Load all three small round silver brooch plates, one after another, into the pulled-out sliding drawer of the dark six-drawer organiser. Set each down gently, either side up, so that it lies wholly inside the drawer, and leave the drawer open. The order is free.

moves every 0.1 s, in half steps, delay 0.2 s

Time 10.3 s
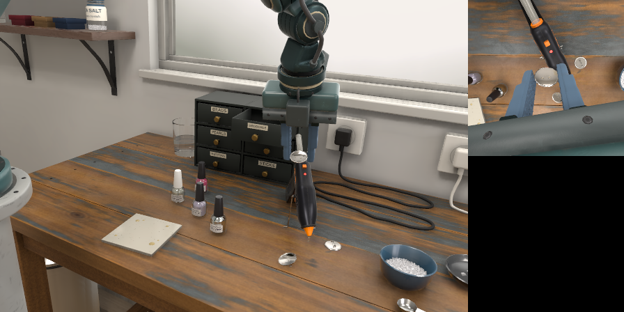C520 R528553403513595528596495473029

R466464612497510506500
R465468610491510509500
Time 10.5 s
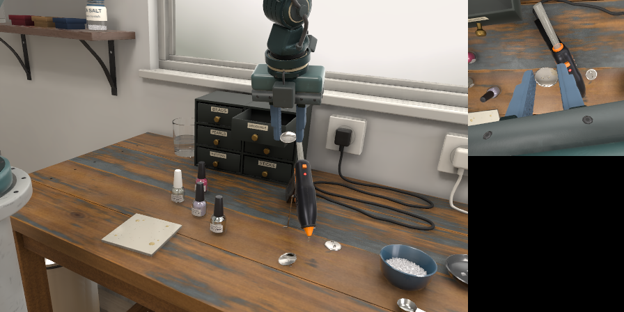C520 R524547417514595530595496468029

R467476606489508509500
R470484598489506507500
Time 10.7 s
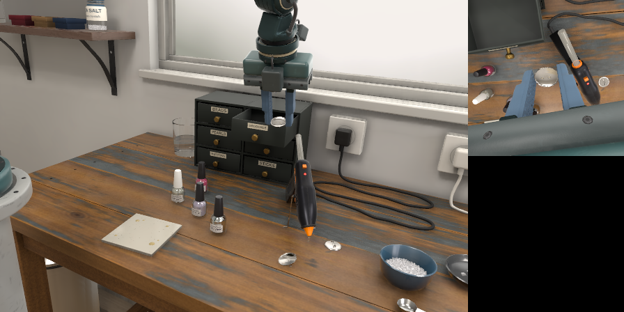C520 R521544428512595528594498465029

R478498573492504505500
R485506546
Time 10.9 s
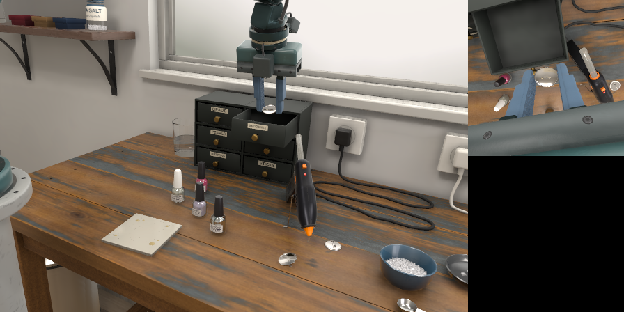C520 R517542438510597523593500462029

R494508519
R499504508
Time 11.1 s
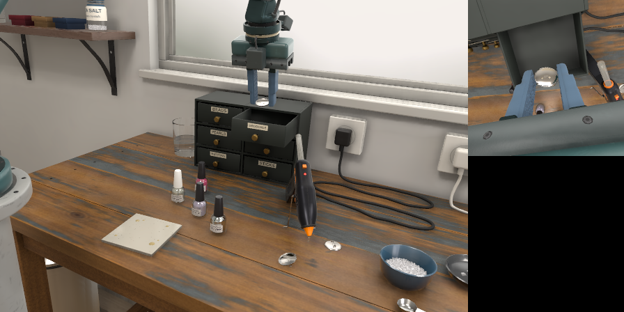C520 R515542445509597521592500461029

hold
R500500500
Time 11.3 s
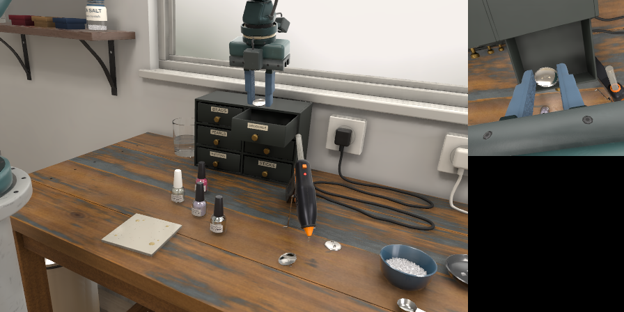C520 R514542446509597521592500461029

hold
R500510498
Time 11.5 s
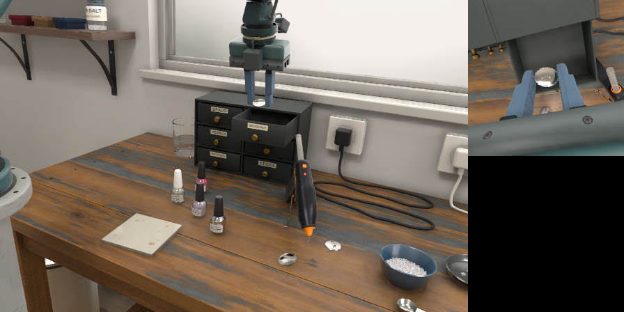C520 R515542447509597521592500461029

R502528498
R502548500500498500500
R500560500
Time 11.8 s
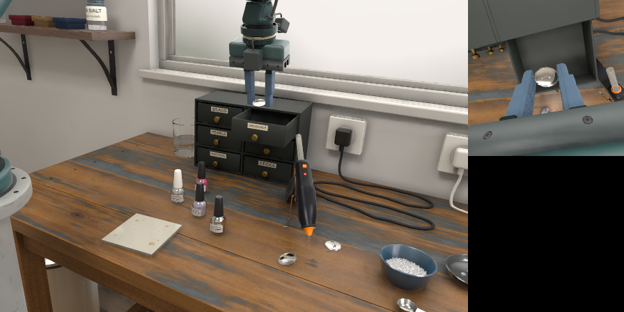C520 R515543447509597521592500461029

R500560500
R500552500
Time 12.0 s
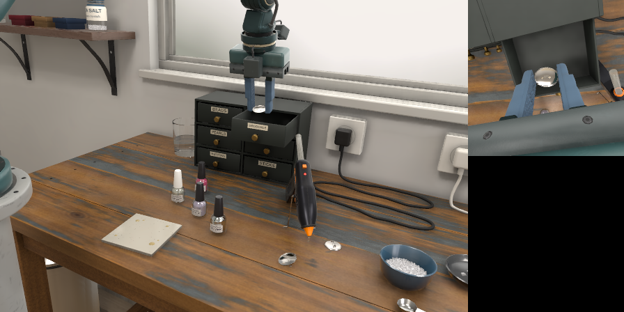C520 R515547446509597521592500462029

R500538500
R500526500
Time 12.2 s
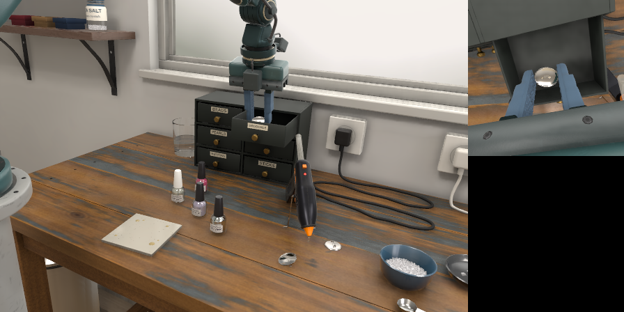C520 R515555446509597521592500462029

R500514500500500500510
R500506500498500500507
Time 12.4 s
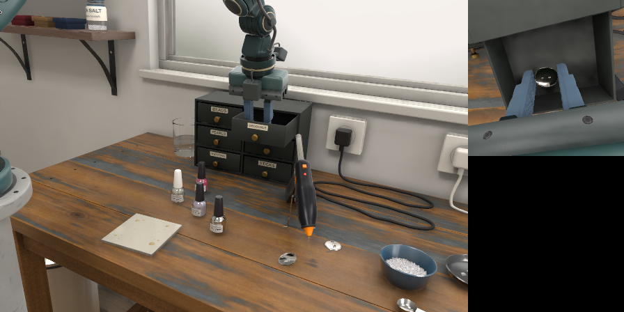C520 R515558446509597521592500462029

hold
R500500500500500500500
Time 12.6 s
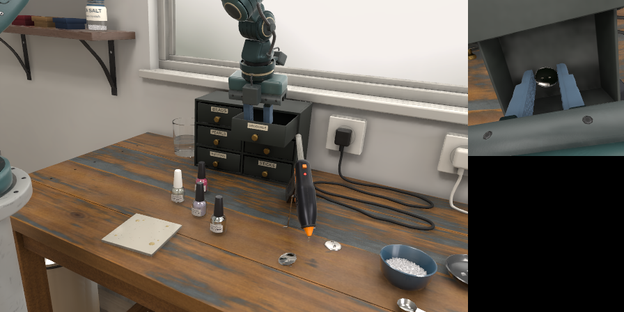C520 R515559446509597521592500462029

hold
hold
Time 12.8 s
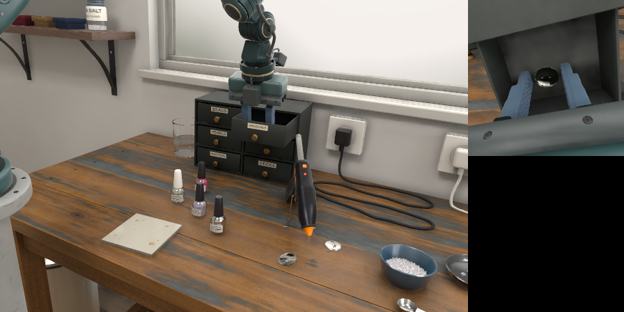C520 R515559446509598520592500462039

hold
hold
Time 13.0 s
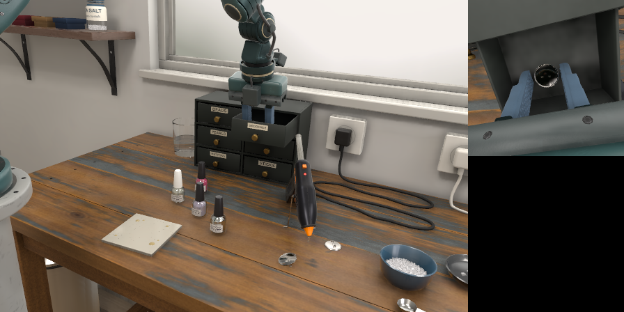C520 R515559446509597521592500462036

hold
hold
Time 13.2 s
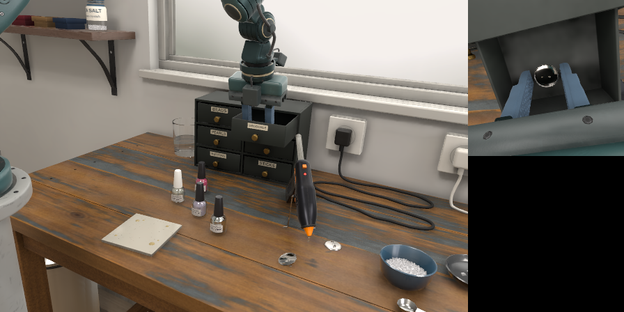C520 R515559446509597521592500462036

R500498500
R500484500
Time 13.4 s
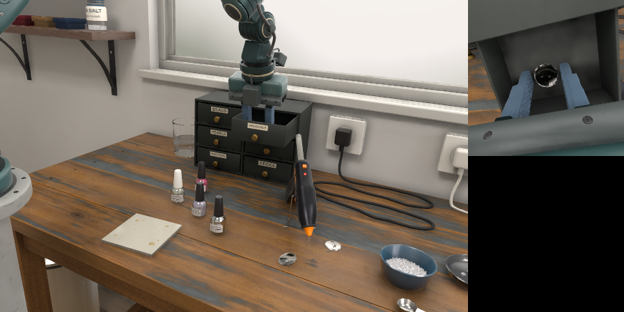C520 R515559446509597521592500462036

R500464500
R500434496500502500500
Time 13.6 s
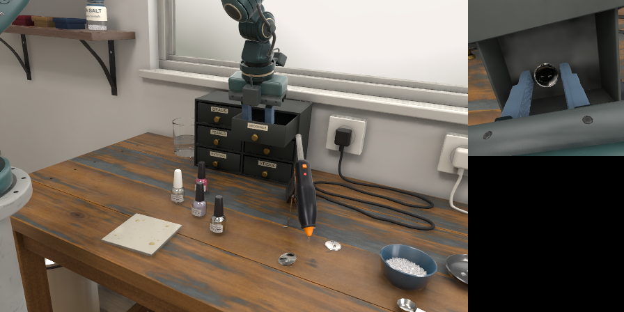C520 R515559446509597521592500462036

R501414486502506500505
R503428451504518496500
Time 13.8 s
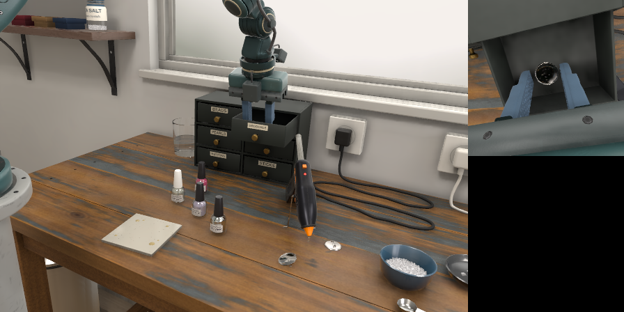C520 R515555446509597521592500462036

R503462413505528493500
R503498391507536493500
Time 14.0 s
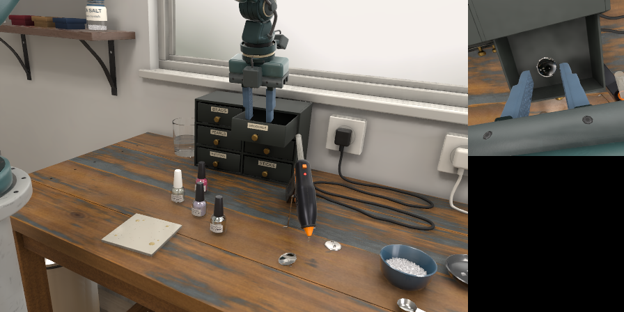C520 R515548445509597521592500460036

R502520385507538493500
R502536385507540493500
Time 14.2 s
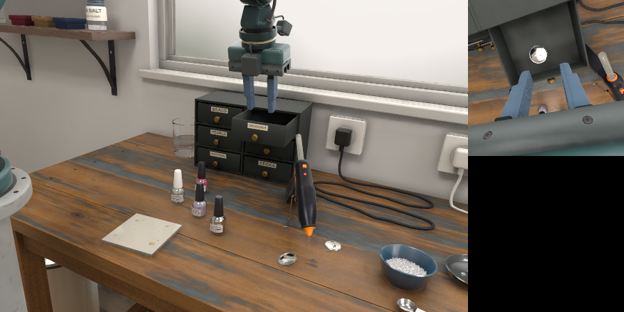C520 R515543435515596522586498450041

R504542389505540493500
R505546391504542496500
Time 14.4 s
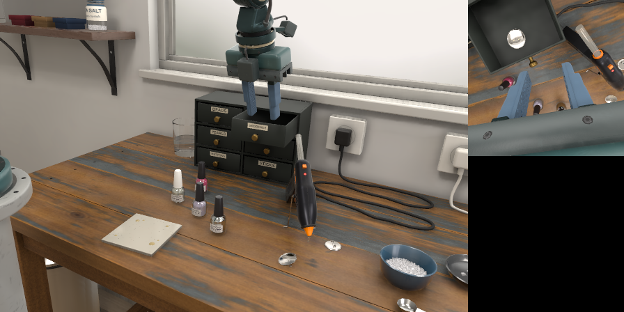C520 R516546424520595522579498439041

R505548395504542496500
R505552397502542498500
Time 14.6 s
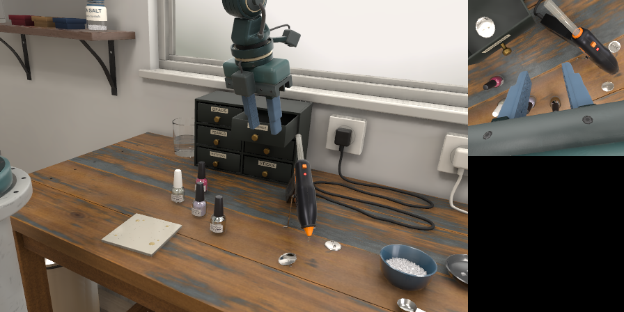C520 R516550413525594521569498428041

R508556403502540500500
R508562405502540502500
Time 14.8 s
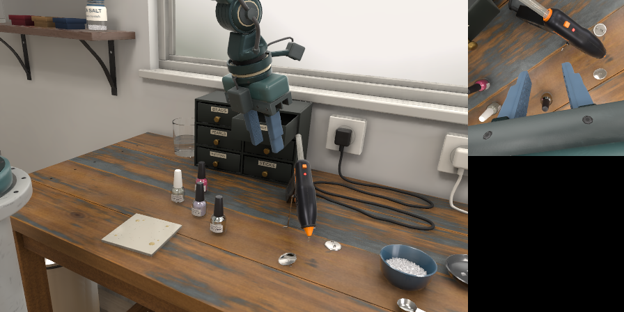C520 R516554405528594519561498421041

R510566408500540502500
R514570422500536502500
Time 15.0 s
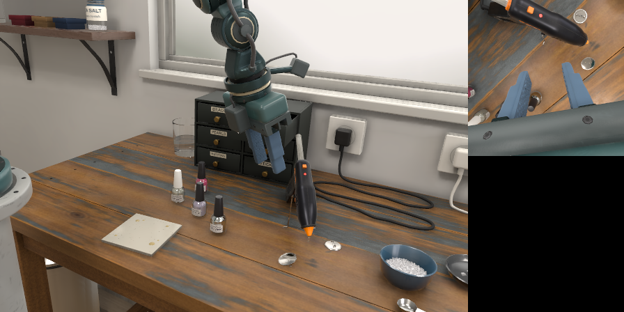C520 R518560393531594515547499412041

R518574438500530502500
R516562462500520502500
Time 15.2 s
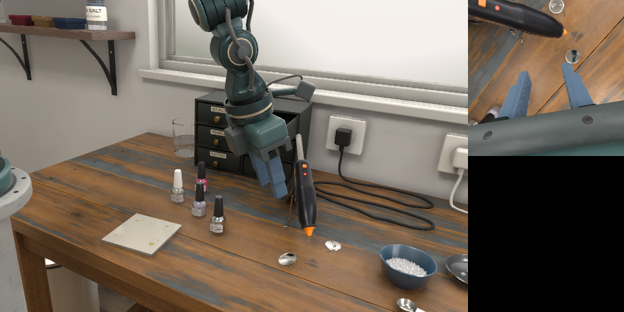C520 R519567384532594511534500406041

R512542483
R508522495
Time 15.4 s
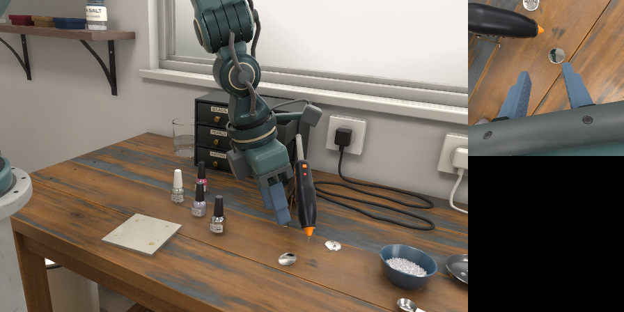C520 R520575378532594509525500403041

hold
hold
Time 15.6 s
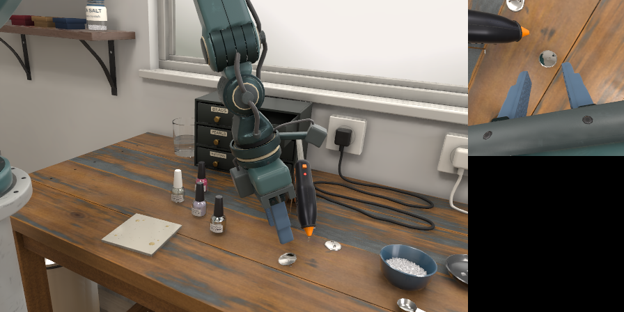C520 R521578377532594508523500403041

hold
hold
